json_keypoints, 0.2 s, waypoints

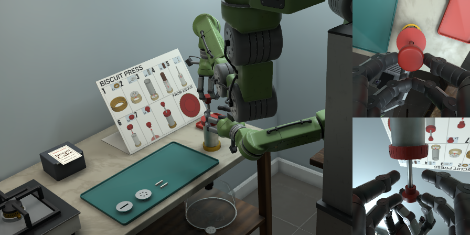R 482 -9 158, 97 -24 0, 24 97 0, 28, tips 18 -22 147, 18 22 147, -18 22 147, -18 -22 147. L 517 -32 211, 0 0 -100, 37 -93 0, 27, tips 18 20 146, 18 -23 147, -18 -4 140, -18 6 141. Base. Camera -708 996 947, 73 -51 -45, -61 -78 -10
{"right": {"points": [365.5, 20.1, 158.5, 476.2, -32.0, 158.5, 487.7, 14.4, 158.5], "thumb": [18.4, -21.9, 147.1], "index": [18.4, 21.9, 146.8], "middle": [-18.4, 21.8, 146.5], "ring": [-18.4, -22.2, 146.5]}, "left": {"points": [517.6, -31.7, 331.5, 526.0, -53.5, 211.5, 508.4, -9.7, 211.5], "thumb": [18.4, 20.5, 146.4], "index": [18.4, -22.7, 146.9], "middle": [-18.4, -4.3, 140.5], "ring": [-18.4, 5.6, 141.0]}, "base": [0.0, 0.0, 0.000]}

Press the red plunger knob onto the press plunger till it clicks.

{"right": {"points": [365.4, 20.1, 158.5, 476.1, -32.1, 158.5, 487.7, 14.4, 158.6], "thumb": [18.4, -22.0, 147.0], "index": [18.4, 22.0, 146.8], "middle": [-18.4, 21.5, 146.7], "ring": [-18.4, -21.9, 146.4]}, "left": {"points": [517.4, -31.6, 344.8, 523.0, -46.5, 224.8, 511.0, -16.6, 224.8], "thumb": [18.4, -10.9, 130.9], "index": [18.4, 22.2, 122.0], "middle": [-18.4, 19.1, 125.9], "ring": [-18.4, -17.4, 127.3]}, "base": [0.0, -0.1, 0.000]}
